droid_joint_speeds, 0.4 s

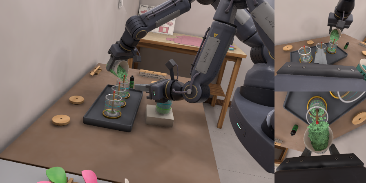R joints -6 55 4 73 -64 51 -94, 664 -202 125, 39 -33 -86, 64 77 -1, 51. L joints -45 66 -34 121 -8 -70 14, 530 -13 127, 84 -48 -27, -50 -87 -1, 0. Torso joints 556. Base. Camera 454 824 462, 9 -92 -39, -98 -14 12

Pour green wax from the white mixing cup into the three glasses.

[-0.05, -0.01, -0.06, 0.04, -0.02, -0.03, 0.07, 0.58, 0.00, 0.00, 0.00, 0.00, 0.00, 0.00, 0.00, 1.00, 0.000, 0.000, 0.000, 0.000]
